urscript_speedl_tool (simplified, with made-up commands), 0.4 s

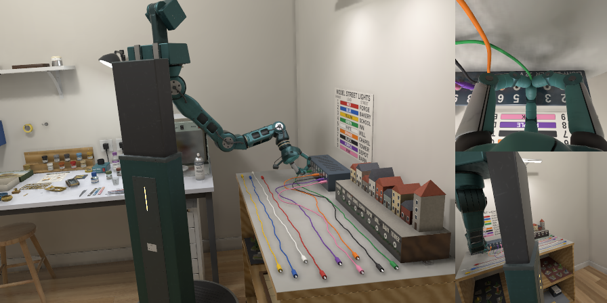R 339 535 1693, 63 78 3, 35 -32 88, 1, tips 0 -9 137, 9 5 137, -5 3 135. Base. Camera 572, -2 24 97, 100 7 0

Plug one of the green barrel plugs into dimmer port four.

speedl(in_tool([-0.027, 0.019, 0.017, 0.00, 0.00, 0.00]), a=5)
rq_move(255)
set_thumb([0.000, 0.000, 0.000])
set_index([0.000, 0.000, 0.000])
set_middle([0.000, 0.000, 0.000])
set_base([0.000, 0.000, 0.000])
